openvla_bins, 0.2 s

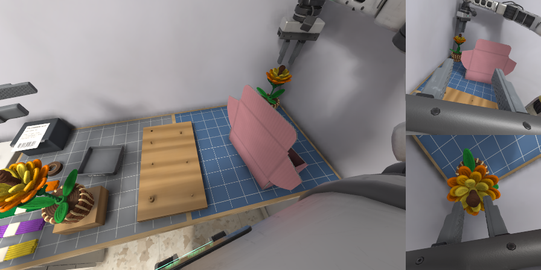R 298 -269 547, -1 62 79, -100 -8 5, 28. L -318 -63 266, 92 -30 26, 39 72 -57, 56. Base. Head -22 52. Camera 1300, 0 -62 -78

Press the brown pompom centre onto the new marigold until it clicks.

120 120 108 128 128 128 143 128 128 128 128 128 128 130 128 128 128 128 128
